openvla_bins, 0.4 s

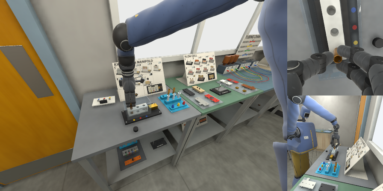R -79 45 591, 0 83 56, 18 55 -81, 4, tips 0 -14 177, 15 12 177, -15 12 178. Base. Head -1 34. Camera 1376, 0 -82 -57

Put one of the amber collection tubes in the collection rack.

128 128 128 128 128 128 7 128 126 129 128 128 128 128 131 129 128 128 128 128 128
